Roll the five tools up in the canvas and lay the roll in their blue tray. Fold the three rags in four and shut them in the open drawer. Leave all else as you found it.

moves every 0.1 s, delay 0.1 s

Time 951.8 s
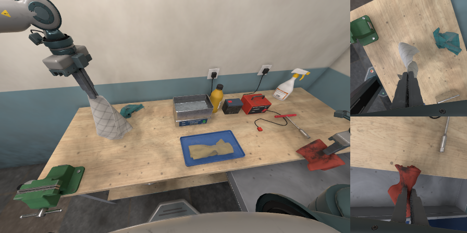C549 R684637314526596503595473514009e664546230 L415581350500600500512500599003e360510285 E492548

R553509476501500493500
R551510478502500492500
R550511481502500492500
R549513483502500491500e500503499
R550515485501500491500e501507503
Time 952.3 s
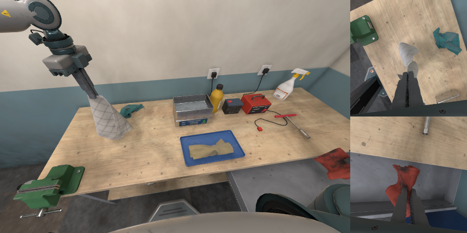C549 R709642304536593505592464513009e663544225 L415581350499600500512500599003e360510285 E492548

R550518486501500490500
R550520488501500490500
R547523489502500490500
R542524490502500490500
R535524493502499492500
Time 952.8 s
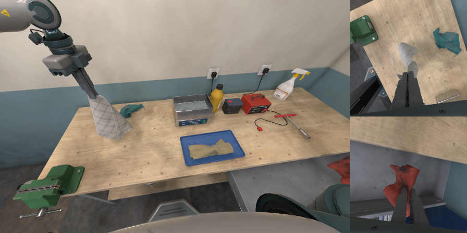C549 R728650299546589506588454512009e664547229 L415581350499600500512500599003e360510285 E492548

R528524495501500494500
R520525498
R514526499
R510528501
R508529500
